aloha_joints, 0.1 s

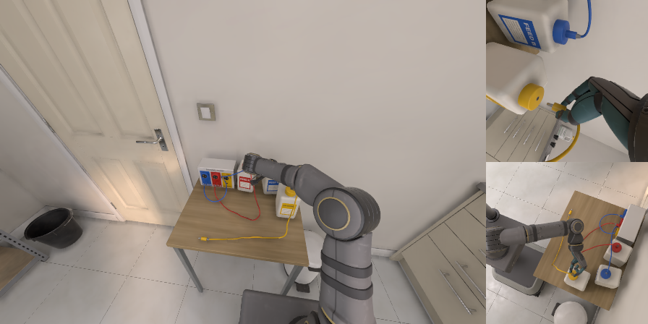R joints 7 35 45 89 95 -91 -130, 525 26 226, -21 -78 -58, 97 -26 0, 4, tips 12 27 105, 13 49 106, 5 38 52. Torso joints 514. Base. Camera 25 170 699, 78 10 -62, 13 -99 0
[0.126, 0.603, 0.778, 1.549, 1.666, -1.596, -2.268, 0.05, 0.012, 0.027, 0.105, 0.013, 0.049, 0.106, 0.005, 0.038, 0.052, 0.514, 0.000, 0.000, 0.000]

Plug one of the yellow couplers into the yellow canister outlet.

[0.116, 0.624, 0.769, 1.563, 1.656, -1.591, -2.235, 0.00, 0.013, 0.040, 0.101, 0.015, 0.036, 0.101, 0.005, 0.038, 0.052, 0.514, 0.000, 0.000, 0.000]
